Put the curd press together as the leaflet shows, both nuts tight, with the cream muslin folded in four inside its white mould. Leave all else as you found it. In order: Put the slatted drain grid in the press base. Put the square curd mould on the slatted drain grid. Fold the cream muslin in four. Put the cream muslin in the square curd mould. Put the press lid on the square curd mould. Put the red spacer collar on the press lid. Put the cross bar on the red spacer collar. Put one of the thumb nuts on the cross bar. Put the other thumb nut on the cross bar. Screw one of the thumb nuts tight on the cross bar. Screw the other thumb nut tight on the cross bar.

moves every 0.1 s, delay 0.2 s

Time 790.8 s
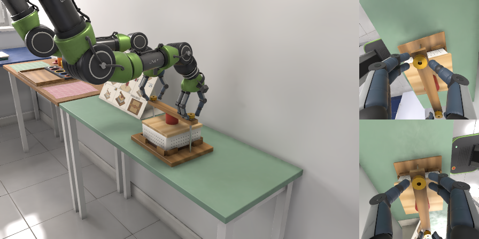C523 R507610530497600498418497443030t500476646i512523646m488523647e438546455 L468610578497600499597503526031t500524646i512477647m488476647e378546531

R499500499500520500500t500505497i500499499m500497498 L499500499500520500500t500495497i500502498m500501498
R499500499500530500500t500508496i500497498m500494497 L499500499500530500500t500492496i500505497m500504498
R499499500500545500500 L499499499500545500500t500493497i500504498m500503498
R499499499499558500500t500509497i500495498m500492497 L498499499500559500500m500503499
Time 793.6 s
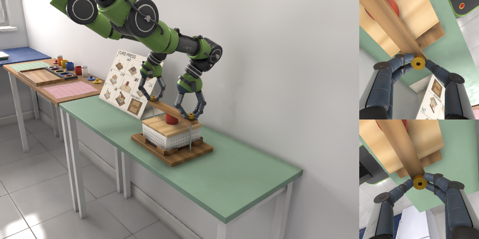C523 R506611530505600502594495533020t500481645i512518646m488519647e464520477 L468611578505600500400505502021t500519645i512482646m488481646e410520543

R499498497501499500500t500503499i500498499m500497499 L498498498500498500500t500499500i500502500m500501500
R499497496501497500500t500499500i500501500m500501500 L497497498501496499500t500501500i500499500m500499500
R499495496501492500500t500498500i500502500m500502500 L497495498501491499500t500502500i500498500m500498500
R499492496501486500500t500497500i500503500m500503500 L497492498500486500500t500503500i500497500m500497500
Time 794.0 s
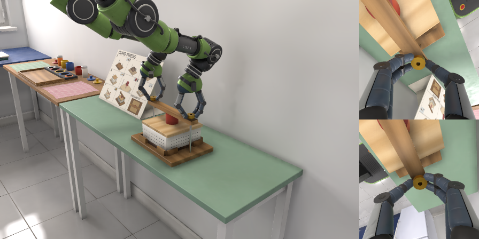C523 R506611530505600502594495535023t500480645i512519646m488521647e464521477 L468610578505600501400505500023t500521645i512481646m488480646e410520543

R499491497500478500500t500496500i500504500m500504500 L497491498500479500500t500504500i500496500m500496500
R499492497500470499500t500493500i500506500m500505500 L497492498499471500500t500506500i500493500m500494500
R499494498500457499500t500495500m500504500 L497495498499457500500i500495500
R499496498499444499500 L498496498499443500500m500497500
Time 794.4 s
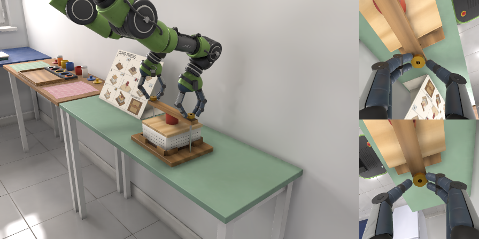C523 R506609529504600503585495552031t500475645i512523646m488524647e463521478 L468609578505600502402505481031t500525645i512477646m488476646e409521544

R499497499498433500500 L499497498499433500500
R499498498498428500500 L499497498498428501500t500501500
R499498498498426500500 L498498498498426500500
R499498497498426499500 L498498498498425500500
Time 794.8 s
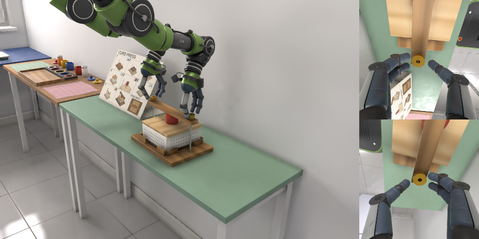C523 R507608530502600505535494594037t500472645i512526646m488527647e459521480 L468608578503600504435505424037t500528645i512474647m488473646e407521548

R499498498499426499500 L498498498499425499500
R499498498499426499500 L499498498499425499500
R499498498499426499500 L499498498499425499500
R500499498500425498500 L500499498499425499500
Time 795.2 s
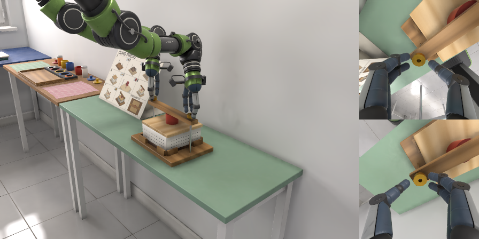C523 R507608530498600504456495590037t500472645i512526646m488527647e450531475 L468608578499600505511505401038t500528645i512474647m488473646e396532546

R500499499500425498500 L500499498499425499500
R500499499500425498500 L500499499500425499500
R500499499500426498500 L499499499500426499500
R500499499501427499500 L500499499501427498500
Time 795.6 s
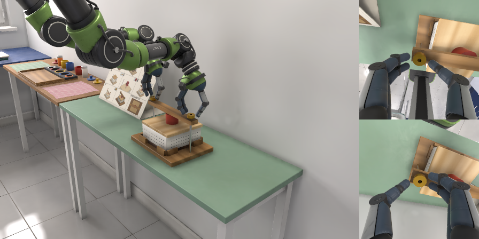C523 R507608530496600501404495529037t500472645i512526646m488527647e442541464 L468608578496600502580505440038t500528645i512474647m488473646e385541539

R500501500501437499500 L500501499501437498500
R500503500502451499500 L501503500501451498500
R500506501502467499500 L501505500501467499500
R500506500501480499500 L500506500501479499500
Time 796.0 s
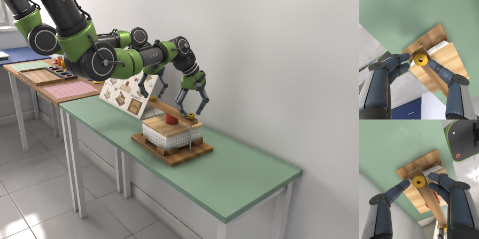C523 R507608529496600498409496459037t500472645i512526646m488527647e438545456 L468608578496600499600504508038t500528645i512474647m488473646e378545532

R500505500501489499500 L499505500
hold
L499501499
L499500499500499500500
